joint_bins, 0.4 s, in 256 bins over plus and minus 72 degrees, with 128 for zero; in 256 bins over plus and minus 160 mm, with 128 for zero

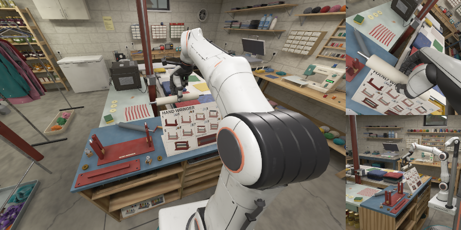R joints 1 2 82 -18 81 -34, 605 22 344, -15 -3 -99, 98 15 -15, 37, tips 22 36 177, 33 95 178, 8 95 178, -14 61 80, -31 59 72. Torso joints 457. Base. Camera 27 143 676, 77 -13 -62, -16 -99 0

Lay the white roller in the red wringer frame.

107 132 123 117 130 150 42 128 128 128 128 128 128 128 128 128 128 128 128 128 128 128 128 128 128 128
